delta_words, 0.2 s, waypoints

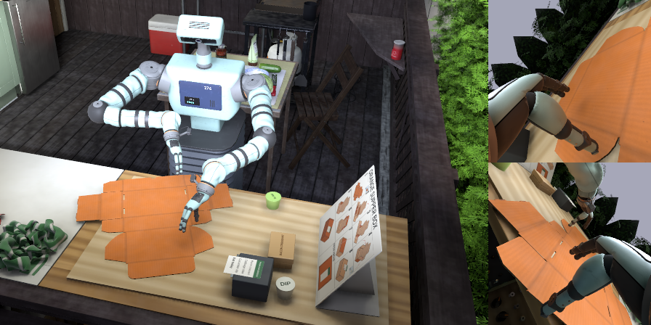R -216 1202 1710, 6 95 -30, 22 -31 -93, 81, tips 13 -11 103, 18 89 104, 3 90 105. L -143 1203 1381, -14 95 -28, 43 31 85, 81, tips 13 10 103, 18 -89 104, 3 -90 105. Base. Camera 1263, 2 56 83, 100 -4 0

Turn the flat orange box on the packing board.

R left 47 up 2 near 21 tipaway 0i500500500m500500500 L right 6 down 1 away 1 tipaway 0t500500500 B500500500
